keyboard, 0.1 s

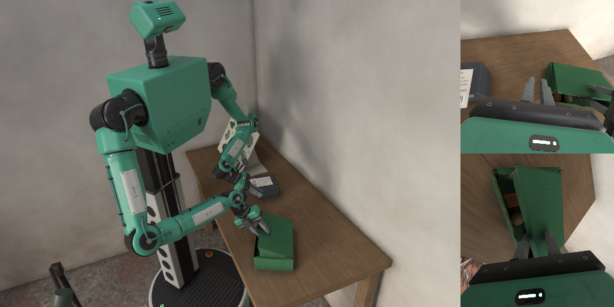R 53 912 915, 56 82 -8, 81 -57 -14, 33. L 59 850 1096, 78 61 -14, -16 -2 -99, 13. Base. Camera 1016, -5 50 87, 100 9 0

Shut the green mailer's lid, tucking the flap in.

R> s1 i1 j5 z15 L> a5 w15 i5 e4 l2 z11
